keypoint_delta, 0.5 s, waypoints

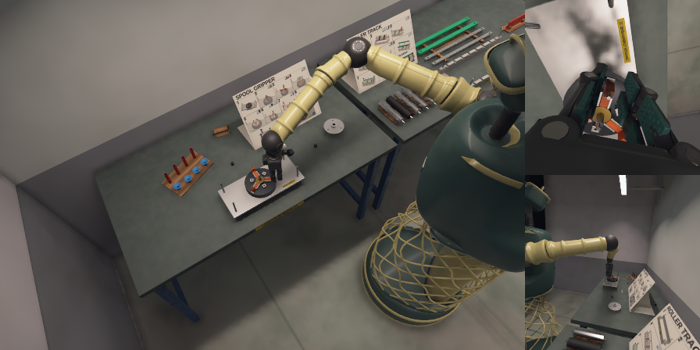R -78 1316 878, -1 100 1, 1 1 -100, 27. Base. Camera 2289, -9 83 55, 99 11 0

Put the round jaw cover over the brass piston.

R559462570516499525483499473 B500500500
